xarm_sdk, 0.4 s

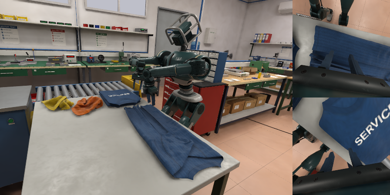R 343 -175 893, 11 1 -99, 83 -56 9, 45. L 404 157 887, -18 0 -98, 0 100 -1, 47. Base. Camera 971 1015 1274, -49 -81 -33, -86 50 6
right.set_servo_cartesian([343.3, -175.5, 892.6, 174.8, -4.0, 56.3])
right.set_gripper_position(350)
left.set_servo_cartesian([404.3, 157.1, 886.6, -179.7, -10.6, 179.7])
left.set_gripper_position(364)
base.move(0.0, 0.0, 0.0)

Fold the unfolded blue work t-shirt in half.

right.set_servo_cartesian([341.5, -104.8, 892.2, 173.8, -7.8, 40.2])
right.set_gripper_position(388)
left.set_servo_cartesian([452.1, 139.7, 885.8, -179.9, -8.1, 179.8])
left.set_gripper_position(387)
